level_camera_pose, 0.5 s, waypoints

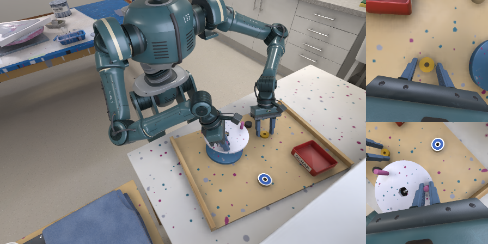R 115 597 456, 42 91 -6, -14 0 -99, 12. L 306 692 591, 6 92 -38, -99 0 -16, 49. Base. Camera 722, -5 72 70, 100 6 0
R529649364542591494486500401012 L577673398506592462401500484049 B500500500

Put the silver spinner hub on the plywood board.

R520642351541591491477501403000 L574665397505592462401500487074
